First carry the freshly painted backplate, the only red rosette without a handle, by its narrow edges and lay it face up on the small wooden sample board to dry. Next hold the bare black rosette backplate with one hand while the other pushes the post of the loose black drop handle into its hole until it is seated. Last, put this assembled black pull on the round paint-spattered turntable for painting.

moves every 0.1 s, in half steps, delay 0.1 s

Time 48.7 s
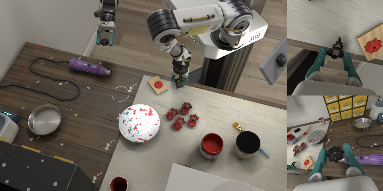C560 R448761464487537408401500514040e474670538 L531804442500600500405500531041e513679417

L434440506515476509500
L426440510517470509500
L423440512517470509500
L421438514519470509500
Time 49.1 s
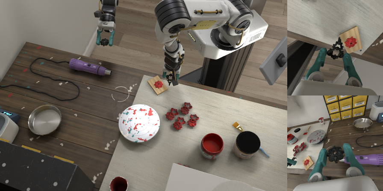C560 R448761464487537408401500514040e474670538 L519792441494599508401493515041e520665415

L421438514521470509500
L423438514520470507500
L423438512520470507500
L421436514522470507500
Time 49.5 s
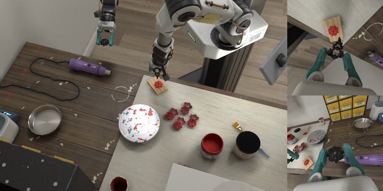C560 R448761464487537408401500514040e474670538 L505782444487598517401488496041e526655418

L421436514522470505500
L421436514522472505500
L423436514522472503500
L423436512524472503500
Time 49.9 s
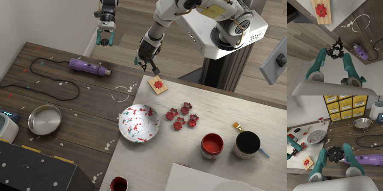C560 R448761464487537408401500514040e474670538 L488768447479593528405487472041e531648423

L423436512524472503500
L423438512524472503500
L427440514526474503500
L429440512528476504500
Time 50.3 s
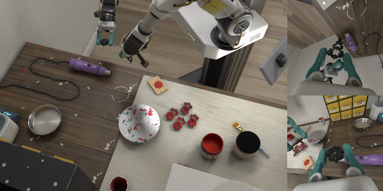C560 R448761464487537408401500514040e474670538 L472756450472588538412492453041e532646427

L441452515535482510500
L457466516541488520500
L473480518548494531500
L481486515552498539500
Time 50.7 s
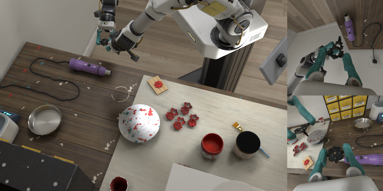C560 R448761464487537408401500514040e474670538 L460747453462576552419500441041e532648422

L487490517556500543500
L489488517557500545500e498604392
L491488517557498545500e497618406
L491490515557498545500e503638414
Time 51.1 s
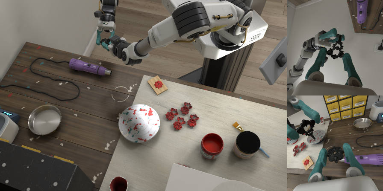C560 R448761464487537408401500514040e474670538 L456744457446541573420500440041e531662402

L493492514556500543500e512662423
L493490514556500543500e519678441
L493488512556500543500e520678469
L495490512552500541500e522676497
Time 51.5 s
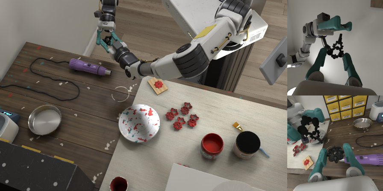C560 R448761464487537408401500514040e474670538 L454743459440501580420500440041e533691387

L499494510540498532500e527652511
L500496506527498521504e529616516
L500498504e523568511
L498498504500500502500e512530505
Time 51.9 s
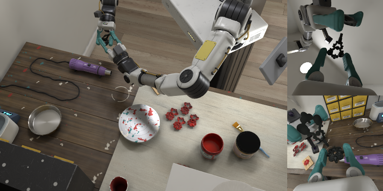C560 R448761464487537408401500514040e474670538 L452741461445461574420500440041e537719388

L495500512485500491500e508502496
L489502519475500483500e505484490
L485504525469500476500
L483502525466500474500
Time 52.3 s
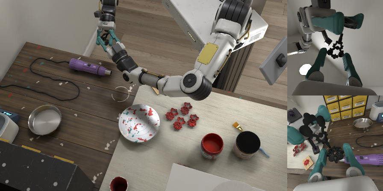C560 R448761464487537408401500514040e474670538 L451742463443468576420500440041e540722387

L487502523471500478500
L493502514479500485500
hold
L500498502
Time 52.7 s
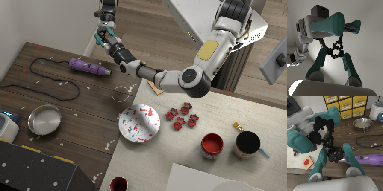C560 R448761464487537408401500514040e474670538 L448743468440491580420500440041e537714386

hold
hold
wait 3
L504498502
hold
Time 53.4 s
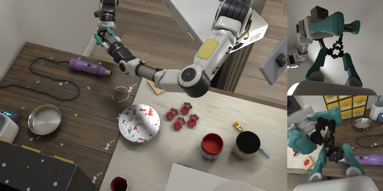C560 R448761464487537408401500514040e474670538 L447743468440493580420500440041e537713386

hold
hold
L502498500496498498500
L502498502494498496500
L502500502490498497500
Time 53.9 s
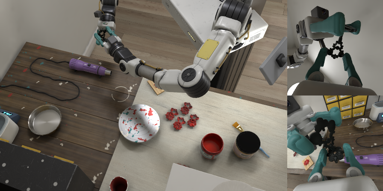C560 R448761464487537408401500514040e474670538 L447743468440493580420500440041e537713386

L502502504488496497500
L502500504488496497500
L502500502492498496500
L502498500
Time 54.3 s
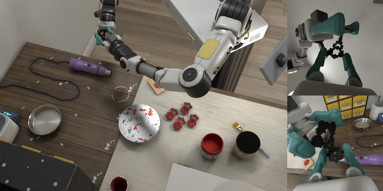C560 R448761464487537408401500514040e474670538 L447743469438501579421497438041e538712385

hold
hold
L502500500
hold
L502504500
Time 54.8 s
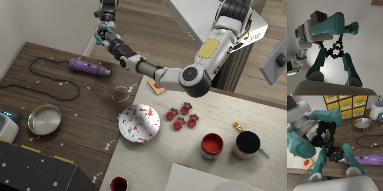C560 R448761464487537408401500514040e474670538 L447743469438503578421497438041e537711385

L502504500
L502504500
L502502500
L502504502
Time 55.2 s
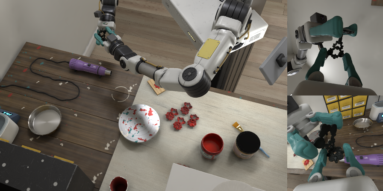C560 R448761464487537408401500514040e474670538 L447744469438502579421497438041e537712385

L502506502
L502506500
hold
L502502500
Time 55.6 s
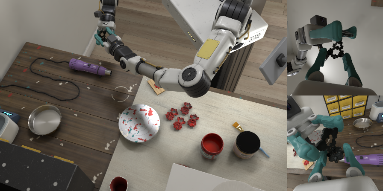C560 R448761464487537408401500514040e474670538 L447746469438502579421497438041e537712385

hold
hold
hold
L504500500
L504504500
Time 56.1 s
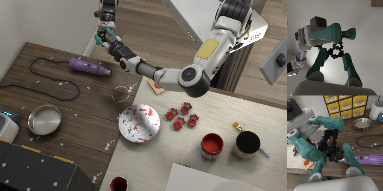C560 R448761464487537408401500514040e474670538 L447746469438503578421497438041e537713386

L502508500
L502510500
L502512500
L502510500
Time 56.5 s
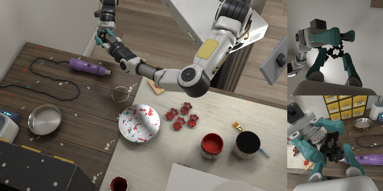C560 R448761464487537408401500514040e474670538 L447748469438503579421497438041e537713386

L502508500
L502506498
hold
L504502498
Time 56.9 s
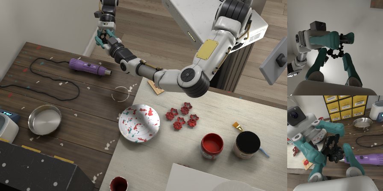C560 R448761464487537408401500514040e474670538 L447749469438502579421497438041e537714386

L504500500
L502498500
L502498500
hold
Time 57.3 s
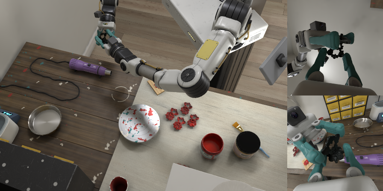C560 R448761464487537408401500514040e474670538 L447749469438502579421497438041e537714386

hold
L504498498
L504496498
hold
hold
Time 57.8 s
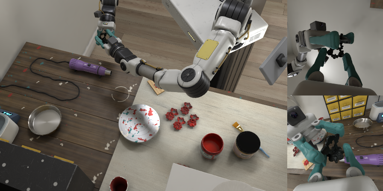C560 R448761464487537408401500514040e474670538 L447749469438502578422497438041e537714386

hold
R502498500500500500520
hold
hold
hold
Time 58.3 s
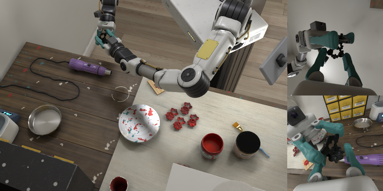C560 R448761464487537408401500514054e474670538 L447749469438503578421497438041e537714386

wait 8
R504496504 L504496498
R505492512 L506494496
R505488524 L510490491498500498500
R508484536 L513488487496502498500
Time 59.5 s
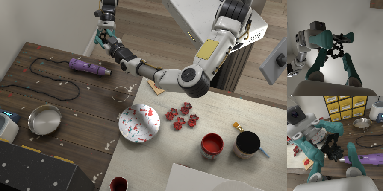C560 R448760465487537408401500514060e474669538 L447748468438503578422497438041e537713386

R509478550e521476523 L521494477488508495500
R511474559e525472525 L528504464477514489500
R510472566e527470523 L538516454463522482500
R510472564e527470517 L543526446455528478500
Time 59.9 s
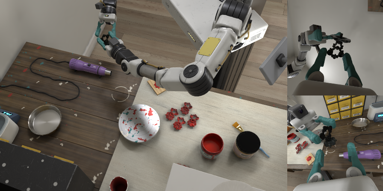C560 R449756474486537408401500515060e478664542 L451748464442511581419495442041e538704383

R509478550e521478513 L547530441451534475500
R506486534 L549532437449536475500
L546530435447536475500
R502496504 L546532433447536479500
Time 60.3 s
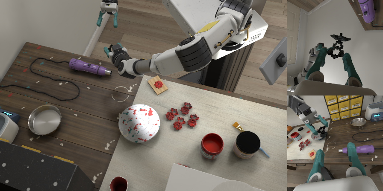C560 R451752483486537408401500515060e483659545 L458752454459539582409493458041e533677391

L546532433449536487500
L546536433450538499500
L544538435451538513500
L543540438453540521500
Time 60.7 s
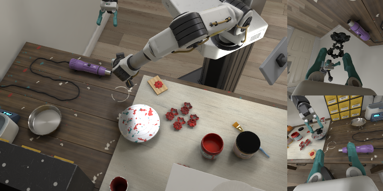C560 R451752485487537408401500514060e483659545 L468760440485572568401492487041e529665401

L543542438453542525500
L541542438455544525500
L541540436455544525500
L541540436455546521500
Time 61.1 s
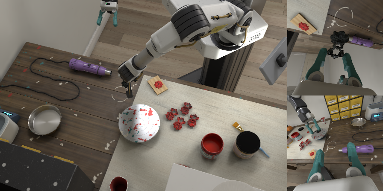C560 R451752485487537408401500514060e483659545 L476768428488587547404477518041e531661403

L541540436453548517500
L541540438455548513500
L541540438455550511500
L541538438454550509500
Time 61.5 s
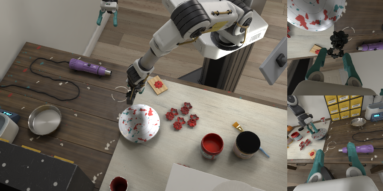C560 R451752485487537408401500514060e483659545 L482775417488596527416476549041e530659405

L539536440458546504500
L537536442462540500500
L533534448470532500500
L530532456480522499500
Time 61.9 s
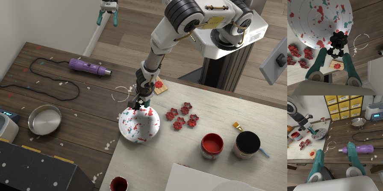C560 R451752485487537408401500514060e483659545 L489783405488599503438490578041e526660411

L526528465
L520524471496504500500
L517518479
L511510487
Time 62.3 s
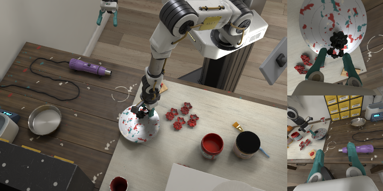C560 R451752485487537408401500514060e483659545 L495790396488599493448500585041e523664410

L508504494
hold
hold
hold
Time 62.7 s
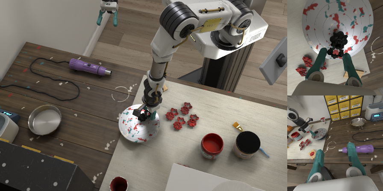C560 R451752485487537408401500514060e483659545 L496792394488599493448500586041e523666409

L500504500
L500510500
L502514500
L502516500
L502512500
